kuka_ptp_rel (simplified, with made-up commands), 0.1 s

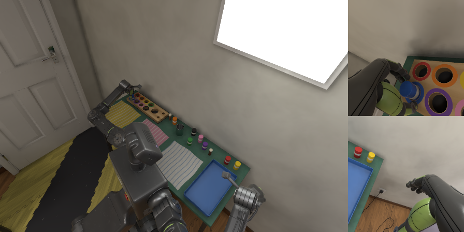R joints 31 119 2 118 114 -73 27, 337 -370 255, 0 0 -100, 100 0 0, 96, tips 15 -12 123, 21 106 124, 4 106 125, -13 107 122, -28 104 102. L joints 127 109 -107 90 -126 77 -140, 304 723 56, 3 2 -100, -50 -86 -3, 47, tips 15 -16 125, 24 -78 126, 7 -78 125, -10 -41 66, -22 -40 59. Torso joints 236. Base. Camera -120 -431 1076, 42 55 -72, 83 -56 5

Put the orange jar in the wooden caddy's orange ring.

R: PTP_REL {A1 0.05, A2 -0.01, A3 -0.02, A4 0.01, A5 0.00, A6 -0.02, A7 0.00}
L: PTP_REL {A1 -0.04, A2 -0.17, A3 0.59, A4 0.01, A5 0.10, A6 0.54, A7 -0.19}
L: SET_little({little_x 0.9, little_y 1.1, little_z 0.6})
